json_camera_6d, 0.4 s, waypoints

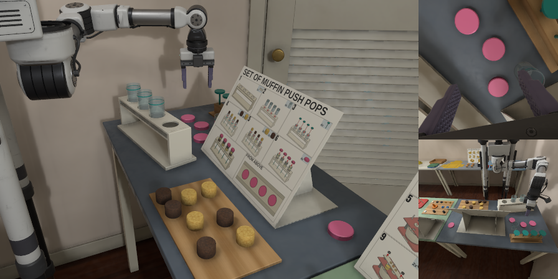R -41 -191 1214, -1 85 53, 99 -5 10, 75. Base. Camera 550, 0 -89 -45
{"arm": {"position": [-0.041, -0.191, 1.214], "rotation": [-0.114, -0.523, 0.845, 0.993, -0.051, 0.103], "gripper": 0.075}, "base": [0.000, 0.000, 0.000]}

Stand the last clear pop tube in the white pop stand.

{"arm": {"position": [0.041, -0.120, 1.203], "rotation": [0.167, -0.444, 0.880, 0.986, 0.074, -0.150], "gripper": 0.075}, "base": [0.000, 0.000, 0.000]}
